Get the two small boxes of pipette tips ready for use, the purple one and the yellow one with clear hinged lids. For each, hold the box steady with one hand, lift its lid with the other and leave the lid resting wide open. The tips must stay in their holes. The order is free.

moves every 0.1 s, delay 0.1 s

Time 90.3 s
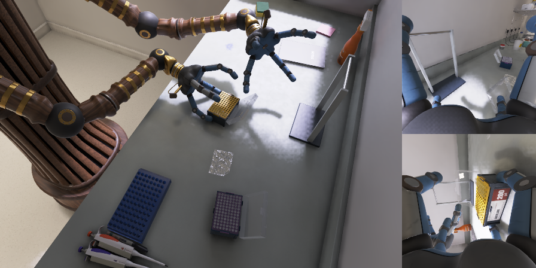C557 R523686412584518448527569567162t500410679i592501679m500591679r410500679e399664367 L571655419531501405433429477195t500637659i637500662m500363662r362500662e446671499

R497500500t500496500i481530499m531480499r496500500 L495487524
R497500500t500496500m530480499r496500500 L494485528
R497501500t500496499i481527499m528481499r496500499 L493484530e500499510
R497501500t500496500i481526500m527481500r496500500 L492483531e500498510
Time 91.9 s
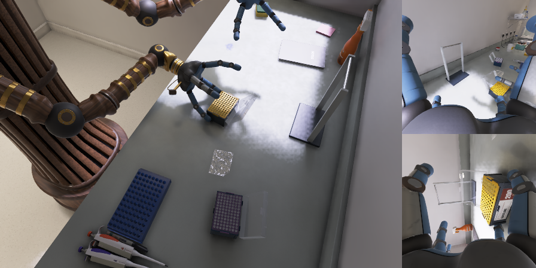C557 R523682412584519448526569567195t500390679i608513679m513608679r390500679e399663366 L562631464531501405433429477195t500637659i637500662m500363662r362500662e443670519

Ri488505503m506489503
Ri488504503m504490503
Ri489502503m503490502
Ri490501502m502491502
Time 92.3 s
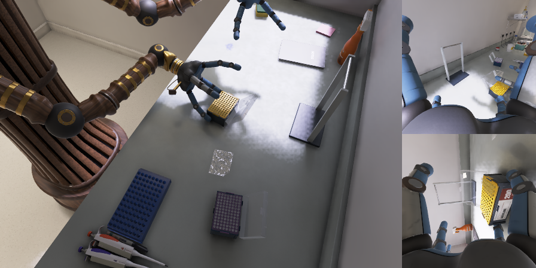C557 R523682412584519448526569567195t500390679i607512680m511607680r390500679e399663366 L562631464531501405433429477195t500637659i637500662m500363662r362500662e443669519

R499499500i492501502m502493502
Ri494500501m501495501
Ri496499501m500496501
Ri497498501m499497501
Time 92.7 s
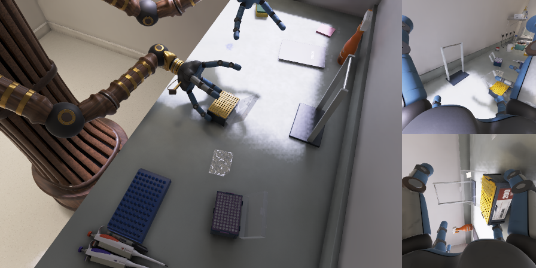C557 R523682412584519448526569567195t500390679i604508681m509605680r390500679e399663366 L562631464531501405433429477195t500637659i637500662m500363662r362500662e443669519

Ri499497501m497499500
Ri500496501m496500500
Ri501495500m495502500
Ri504495499m495505499
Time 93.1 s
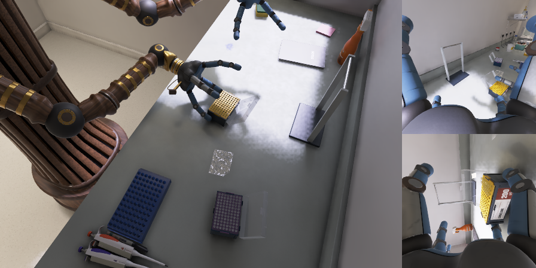C557 R523682412584519448526569567193t500390679i603504681m505603681r390500679e399663366 L562631464531501405433429477195t500637659i637500662m500363662r362500662e443669519

Ri506497498m497505498
Ri505499498
Rm499502499
hold
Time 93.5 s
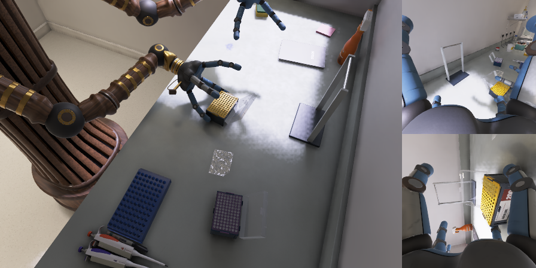C557 R523682412584519448526569567195t500390679i608500680m500608680r390500679e399663366 L562631464531501405433429477195t500637659i637500662m500363662r362500662e443669519

Rm500501500
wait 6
R494499502
R488498505
R482498509
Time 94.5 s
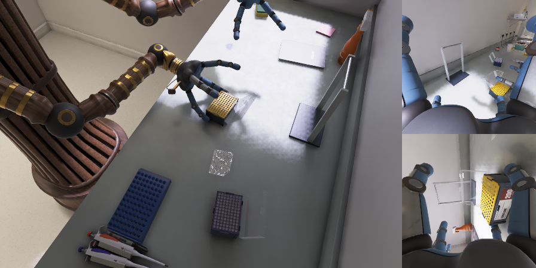C557 R522682412584519448526569567195t500390679i609500679m500610679r390500679e399663366 L562631464531501405433429477195t500637659i637500662m500363662r362500662e443669519

R477497511e498503502
R471495513e498504501
R467491513
R465486509
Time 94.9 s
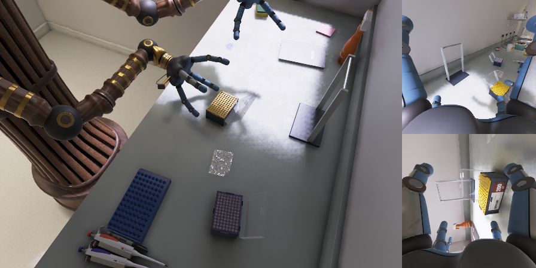C557 R511680418584519449526569568195t500390679i610500679m500610679r390500679e397665365 L562631464531501405433429478195t500637659i637500662m500363662r362500662e443670519

R466481504
R469477498500501500500
R471475493
R474473489
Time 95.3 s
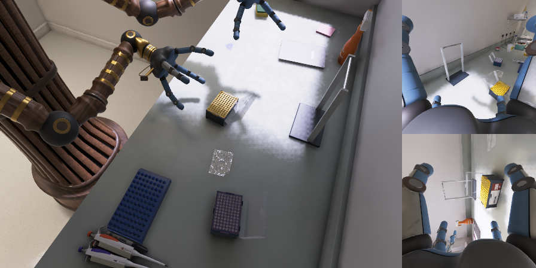C557 R498673420584519449525569568195t500390679i610500679m500610679r390500679e394668362 L562631464531501405433429478195t500637659i637500662m500363662r362500662e443670519

R476472487e494502489
R481474487e490509494
R485478488e488513499
R488484490e489512501
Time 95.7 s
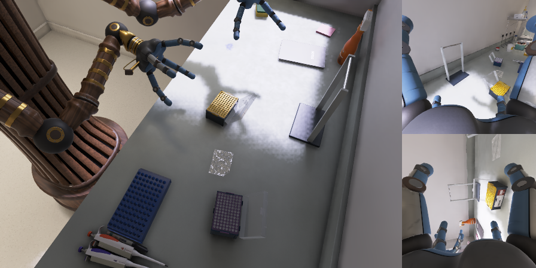C557 R488661414584520449525569568195t500390679i610500679m500610679r390500679e391670357 L562631464531501405433429478195t500637659i637500662m500363662r362500662e443669519

R492489493e492508502
R495494496e497504502
hold
hold
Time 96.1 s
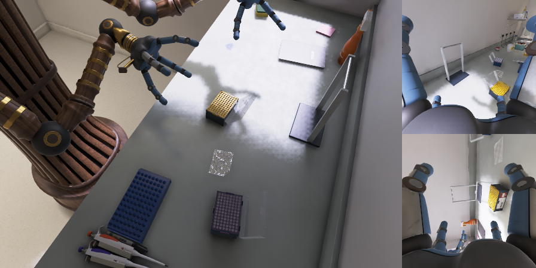C557 R485657412583519448526569568195t500390679i610500679m500610679r390500679e387674357 L562631464531501405433429477195t500637659i637500662m500363662r362500662e443669519

hold
hold
hold
hold
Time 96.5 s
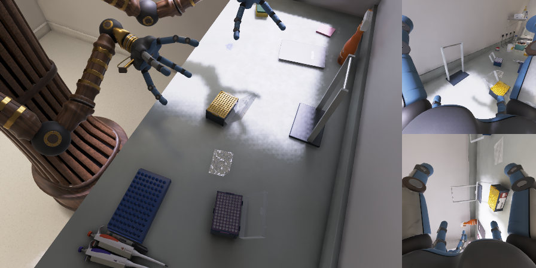C557 R485657412583519448526569567195t500390679i610500679m500610679r390500679e387674357 L562631464531501405433429477195t500637659i637500662m500363662r362500662e444670519

hold
hold
hold
hold
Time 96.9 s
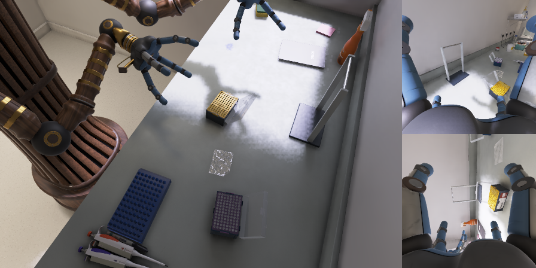C557 R485657412583519448526569567195t500390679i610500679m500610679r390500679e387674357 L562631464531501405433429477195t500637659i637500662m500363662r362500662e443670519

done
